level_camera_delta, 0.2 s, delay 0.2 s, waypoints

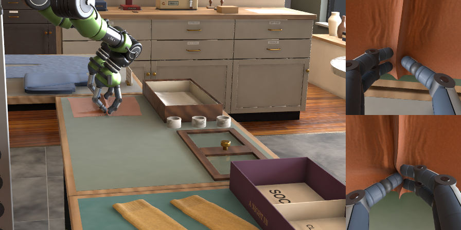R -216 531 1965, 0 100 0, 97 0 25, 0, tips 0 -10 141, 12 4 144, -12 4 143. L -269 528 2173, 0 100 0, -97 0 -24, 12, tips 0 6 145, 12 -23 146, -12 -23 146. Base. Camera 545, 1 27 96, 100 -2 0

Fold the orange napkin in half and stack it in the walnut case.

R500501500500500500500t500505499i500494498m500496499 L501503501500500499488t500488495i500509498m500509498 B500500500
